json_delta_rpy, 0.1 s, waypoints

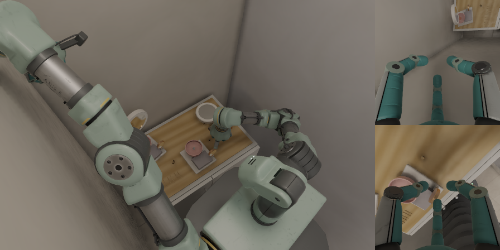R 379 -273 130, 8 -4 -100, -100 4 -8, 38, tips 0 -27 147, 23 14 147, -23 13 147. L 584 154 772, 41 -20 -89, -89 -30 -34, 40, tips 0 28 147, 24 -14 146, -24 -14 147. Base. Camera 36 236 1265, 38 -35 -86, -69 -72 -2

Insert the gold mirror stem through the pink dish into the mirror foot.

{"right": {"position": {"x": 32.0, "y": -114.2, "z": 22.1}, "rotation": {"roll": 1.9, "pitch": 3.6, "yaw": 14.8}, "grip": 0.26, "thumb": {"thumb_x": 0.0, "thumb_y": -0.1, "thumb_z": 0.0}, "index": {"index_x": -0.4, "index_y": -0.1, "index_z": 0.0}, "middle": {"middle_x": -0.1, "middle_y": 0.2, "middle_z": 0.0}}, "left": {"position": {"x": 0.2, "y": -0.2, "z": -0.4}, "rotation": {"roll": -0.3, "pitch": 0.2, "yaw": 0.0}, "index": {"index_x": 0.3, "index_y": -0.1, "index_z": 0.1}, "middle": {"middle_x": -0.3, "middle_y": 0.0, "middle_z": -0.4}}, "base": {"forward": 0.2, "left": 0.2, "turn_left": 0.0}}
